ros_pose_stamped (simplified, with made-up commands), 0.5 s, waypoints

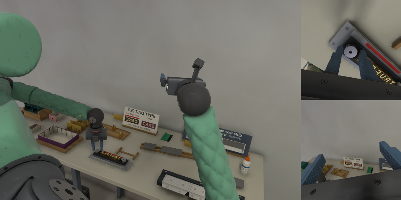R 618 -66 592, 64 77 -7, 76 -64 -5, 110. L 538 397 54, 0 0 -100, 78 -63 0, 32. Camera 24 -533 859, 63 65 -43, 73 -68 4
right_pose: {position: {x: 0.6183, y: -0.0663, z: 0.5922}, orientation: {x: -0.672, y: -0.293, z: -0.609, w: 0.305}}
right_gripper: {position: 0.1100}
left_pose: {position: {x: 0.5385, y: 0.3972, z: 0.0538}, orientation: {x: -0.902, y: -0.433, z: 0.000, w: 0.001}}
left_gripper: {position: 0.0322}

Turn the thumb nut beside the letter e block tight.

right_pose: {position: {x: 0.6184, y: -0.0664, z: 0.5922}, orientation: {x: -0.671, y: -0.292, z: -0.609, w: 0.305}}
left_pose: {position: {x: 0.5378, y: 0.3980, z: 0.0536}, orientation: {x: -0.555, y: -0.832, z: 0.000, w: 0.000}}
